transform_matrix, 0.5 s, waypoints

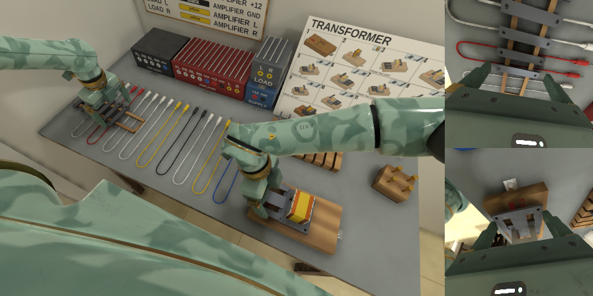R 328 -10 61, 0 -42 -91, 100 0 0, 95. L 392 555 37, 1 1 -100, 100 -5 1, 110. Base. Head 25 60. Camera 128 29 576, 46 22 -86, 43 -90 0
right matrix: -0.005 1.000 -0.002 0.328 0.905 0.004 -0.425 -0.010 -0.425 -0.004 -0.905 0.061; gripper: 0.095
left matrix: 0.050 0.999 0.006 0.392 0.999 -0.050 0.006 0.555 0.007 0.005 -1.000 0.037; gripper: 0.110
base: 0.000 0.000 0.000
head: 0.442 1.039

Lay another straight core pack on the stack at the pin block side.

right matrix: -0.004 1.000 0.002 0.328 0.910 0.004 -0.415 -0.043 -0.415 0.000 -0.910 0.059; gripper: 0.085
left matrix: 0.049 0.999 0.008 0.390 0.999 -0.049 -0.002 0.555 -0.002 0.008 -1.000 0.024
head: 0.444 1.037
